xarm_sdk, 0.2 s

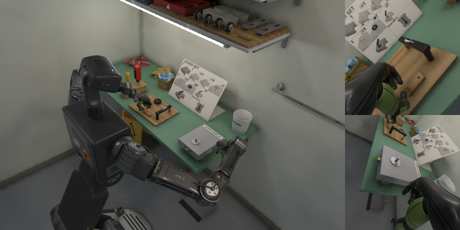R 538 -280 121, 1 0 -100, 44 90 1, 40, tips 15 9 125, 15 85 125, 6 44 74, -10 40 66, -21 39 59. L 523 377 44, 3 -1 -100, -97 23 -4, 7, tips 17 -31 107, 18 -63 108, 7 -44 74, -10 -40 66, -22 -39 60. Base. Camera -289 -797 1147, 52 58 -63, 76 -65 4
right.set_servo_cartesian([537.8, -279.8, 121.0, 179.6, 0.4, 153.7])
right.set_gripper_position(357)
right.move_thumb(14.9, 8.8, 124.7)
right.move_index(15.0, 84.6, 125.3)
right.move_middle(6.3, 43.6, 74.0)
right.move_ring(-9.9, 40.3, 65.6)
right.move_little(-21.2, 38.6, 59.1)
left.set_servo_cartesian([522.8, 377.0, 43.6, -178.0, 0.0, -103.6])
left.set_gripper_position(62)
left.move_thumb(17.4, -31.4, 106.6)
left.move_index(17.8, -62.9, 108.1)
left.move_middle(6.6, -43.8, 74.4)
left.move_ring(-10.1, -40.2, 65.8)
left.move_little(-21.7, -38.7, 59.8)
base.move(0.0, 0.0, 0.0)

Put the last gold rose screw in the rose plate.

right.set_servo_cartesian([538.0, -279.7, 120.9, 179.6, 0.4, 153.7])
right.set_gripper_position(359)
right.move_thumb(14.8, 8.4, 124.6)
right.move_index(15.0, 84.8, 125.3)
right.move_middle(6.3, 43.7, 73.9)
right.move_ring(-10.0, 40.2, 65.6)
right.move_little(-20.8, 38.8, 58.7)
left.set_servo_cartesian([523.4, 375.4, 43.4, -178.0, 0.0, -103.5])
left.set_gripper_position(56)
left.move_thumb(17.4, -30.8, 106.3)
left.move_index(17.8, -62.1, 108.0)
left.move_middle(6.5, -43.9, 74.6)
left.move_little(-21.5, -38.7, 60.0)
base.move(-0.1, -0.1, 0.0)
